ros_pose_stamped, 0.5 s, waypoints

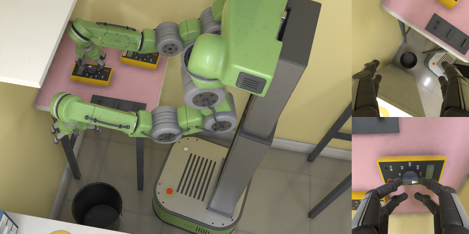R 566 -36 73, 5 -24 -97, 98 18 1, 30, tips 18 -22 147, 18 24 147, -18 16 145, -18 -14 145. L 460 300 141, 15 -21 -97, -76 -65 3, 126, tips 18 74 147, 18 -74 147, -18 -74 147, -18 74 147. Base. Camera -10 858 1366, 12 -51 -85, -94 -33 7
right_pose: {position: {x: 0.5661, y: -0.0357, z: 0.0729}, orientation: {x: 0.636, y: 0.762, z: -0.076, w: 0.098}}
right_gripper: {position: 0.0299}
right_thumb: {thumb_x: 0.0182, thumb_y: -0.0223, thumb_z: 0.1470}
right_index: {index_x: 0.0184, index_y: 0.0236, index_z: 0.1468}
right_middle: {middle_x: -0.0184, middle_y: 0.0160, middle_z: 0.1451}
right_ring: {ring_x: -0.0184, ring_y: -0.0138, ring_z: 0.1447}
left_pose: {position: {x: 0.4600, y: 0.2998, z: 0.1411}, orientation: {x: 0.902, y: -0.412, z: 0.111, w: 0.065}}
left_gripper: {position: 0.1261}
left_thumb: {thumb_x: 0.0184, thumb_y: 0.0740, thumb_z: 0.1466}
left_index: {index_x: 0.0184, index_y: -0.0741, index_z: 0.1465}
left_middle: {middle_x: -0.0184, middle_y: -0.0741, middle_z: 0.1465}
left_ring: {ring_x: -0.0184, ring_y: 0.0741, ring_z: 0.1465}
base: {forward: 0.0000, left: 0.0000, turn_left: 0.000}

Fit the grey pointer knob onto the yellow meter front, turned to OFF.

right_pose: {position: {x: 0.5656, y: -0.0356, z: 0.0585}, orientation: {x: 0.636, y: 0.762, z: -0.075, w: 0.099}}
right_gripper: {position: 0.0141}
right_thumb: {thumb_x: 0.0182, thumb_y: -0.0125, thumb_z: 0.1441}
right_index: {index_x: 0.0164, index_y: 0.0097, index_z: 0.1429}
right_middle: {middle_x: -0.0184, middle_y: 0.0101, middle_z: 0.1435}
right_ring: {ring_x: -0.0184, ring_y: -0.0080, ring_z: 0.1432}
left_pose: {position: {x: 0.4600, y: 0.3000, z: 0.1411}, orientation: {x: 0.902, y: -0.412, z: 0.111, w: 0.065}}
base: {forward: 0.0002, left: 0.0000, turn_left: 0.000}
